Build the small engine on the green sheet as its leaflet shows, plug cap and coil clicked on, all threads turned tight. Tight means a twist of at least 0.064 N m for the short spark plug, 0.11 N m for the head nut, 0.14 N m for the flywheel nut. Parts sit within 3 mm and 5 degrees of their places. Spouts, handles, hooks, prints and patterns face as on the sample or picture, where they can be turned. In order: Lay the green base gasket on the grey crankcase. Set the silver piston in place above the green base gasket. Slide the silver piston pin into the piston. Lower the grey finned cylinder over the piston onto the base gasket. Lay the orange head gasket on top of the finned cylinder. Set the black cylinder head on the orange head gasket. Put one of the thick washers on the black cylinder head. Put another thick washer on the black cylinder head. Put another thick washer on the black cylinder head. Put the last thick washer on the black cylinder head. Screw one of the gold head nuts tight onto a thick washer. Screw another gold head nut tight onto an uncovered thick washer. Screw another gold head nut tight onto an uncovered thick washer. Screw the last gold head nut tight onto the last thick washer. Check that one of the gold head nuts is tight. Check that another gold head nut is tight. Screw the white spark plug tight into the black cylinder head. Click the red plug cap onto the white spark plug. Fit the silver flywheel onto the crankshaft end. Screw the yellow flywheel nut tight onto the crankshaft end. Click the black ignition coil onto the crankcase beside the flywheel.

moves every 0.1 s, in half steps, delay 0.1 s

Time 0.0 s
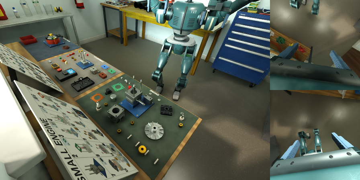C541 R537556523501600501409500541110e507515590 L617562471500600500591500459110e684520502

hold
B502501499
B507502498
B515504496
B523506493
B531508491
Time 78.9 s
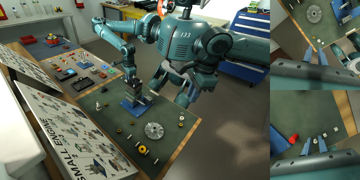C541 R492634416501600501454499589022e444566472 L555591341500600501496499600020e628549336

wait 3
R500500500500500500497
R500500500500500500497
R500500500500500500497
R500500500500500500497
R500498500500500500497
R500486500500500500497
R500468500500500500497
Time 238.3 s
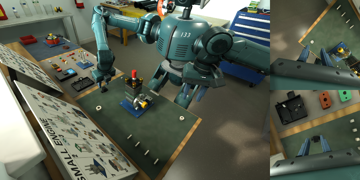C541 R456627399479594527576498565035e452549452 L555591341500600500402500521038e627556333

R500530500
R500518500498500501500
R500510500
hold
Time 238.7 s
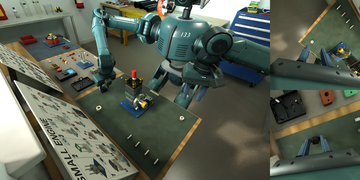C541 R456631399478594527576499565035e452551452 L555591341500600500402500521038e627556333

hold
hold
R500500500500500500476
hold
hold
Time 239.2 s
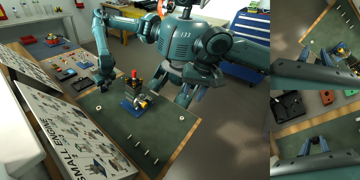C541 R456631399478594527576499565022e452551452 L555591341500600500402500521038e627556333

hold
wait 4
R500484500
R502462499e504478504
R505432497500494500500e508460512
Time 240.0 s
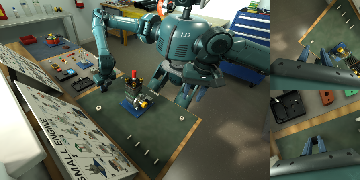C541 R456629399478594527576499565019e452550452 L555591341500600500402500521038e627556333

R511406495499486498500
R522388491499472494500
R533380486497458490500
R546380481497448490500
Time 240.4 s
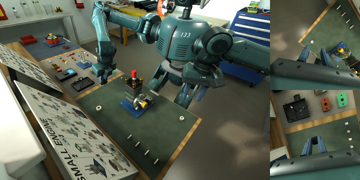C541 R459610397477595523566498575019e454540456 L555591341500600500402500521038e627556333

R558384477497444490500
R570396474496442493500e528454497
R579404469495442494500e532456488
R592416465496442496500e537460475
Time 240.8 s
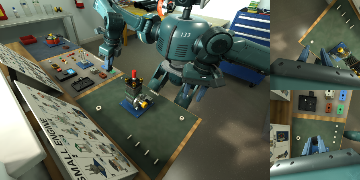C541 R471586392477597510530497595019e460530456 L555591341500600500402500521038e627556333

R601430460496444497500e540468464
R609454458497444499500e545474455
R612478459496444502500
R604510463496448502500
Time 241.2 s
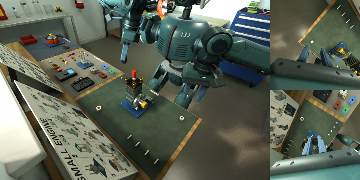C541 R493573383477597498490500599019e469525447 L555591341500600500402500521038e627556333

R596540465496448504500
R580572468496448506500
R565598474496446506500
R546616481496446506500e502542461
